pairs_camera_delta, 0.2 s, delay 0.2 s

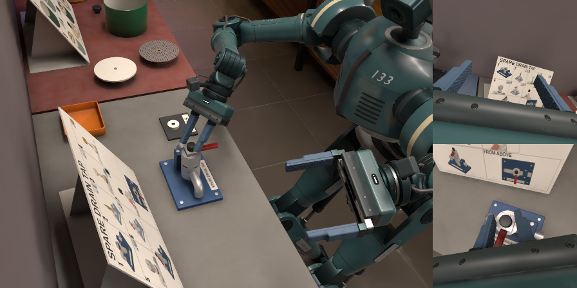R -60 -3 1160, -44 89 14, -78 -46 42, 33. L 131 83 725, -99 16 -5, -16 -81 57, 110. Base. Camera 1715, 6 -73 -68

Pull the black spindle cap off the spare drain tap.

R: position x=+0 y=+2 z=+2 rotation rx=-0.1 ry=-0.2 rz=+0.0 grip=-32 | L: position x=+0 y=+0 z=+0 | base forward=+0 left=+0 turn_left=+0.0
